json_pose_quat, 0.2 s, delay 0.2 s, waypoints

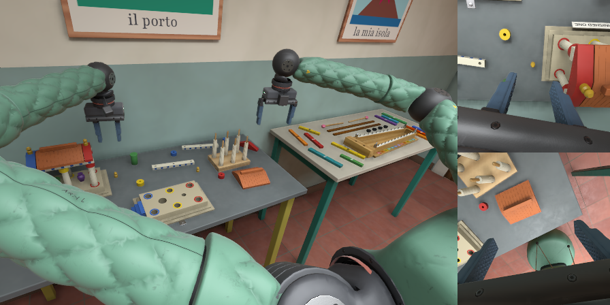R 739 24 267, 0 0 -100, 0 -100 0, 110. L 769 606 193, -1 0 -100, -9 100 0, 49. Camera -58 411 651, 82 -23 -53, -21 -97 9
{"right": {"position": [0.739, 0.024, 0.267], "rotation": [0.001, 1.000, 0.000, -0.001], "gripper": 0.110}, "left": {"position": [0.769, 0.606, 0.193], "rotation": [0.004, 0.045, -0.999, -0.002], "gripper": 0.049}}

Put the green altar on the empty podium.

{"right": {"position": [0.739, 0.023, 0.267]}, "left": {"position": [0.843, 0.572, 0.129], "rotation": [0.000, 0.048, -0.999, -0.002]}}
